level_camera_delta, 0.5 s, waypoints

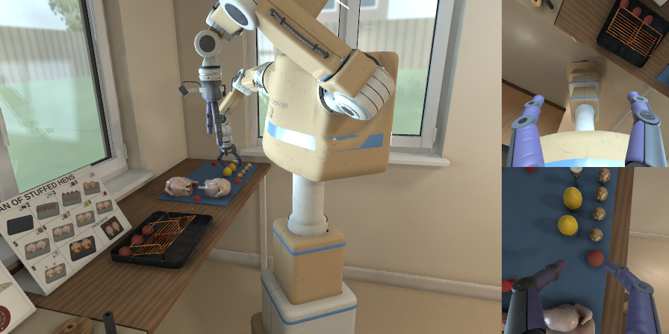R -121 545 1675, 7 90 43, 98 0 -17, 58, tips 0 -38 146, 0 37 146. L -106 206 907, 0 100 0, -28 0 96, 126, tips 0 75 146, 0 -74 147. Base. Camera 659, -1 32 95, 100 3 0

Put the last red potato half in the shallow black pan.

R500499499500500500500t500500500i500501500 L500500499500500500500 B505497471
